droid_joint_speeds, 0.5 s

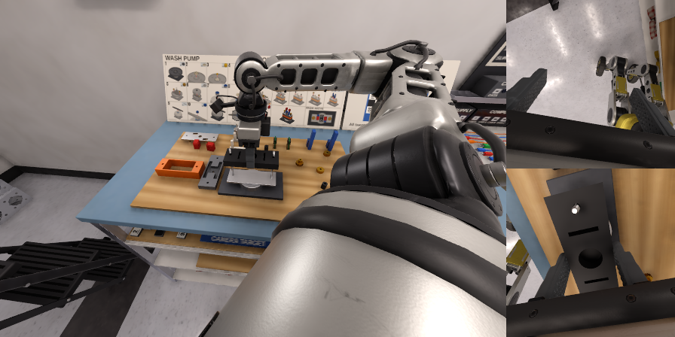R joints 128 84 -125 127 -85 91 9, 321 -337 133, -1 0 -100, 55 -83 0, 55. L joints 14 120 13 114 128 -101 27, 288 365 328, 0 0 -100, 0 -100 0, 110. Torso joints 383. Base. Head -51 45. Camera 92 -63 439, 45 -55 -70, -77 -63 0

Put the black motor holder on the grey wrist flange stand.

[-0.46, -0.01, 0.02, -0.01, -0.30, -0.33, 0.02, 0.59, 0.00, 0.00, 0.00, 0.00, 0.00, 0.00, 0.00, 0.00, -0.001, 0.000, 0.000, 0.000, 0.00, 0.00]
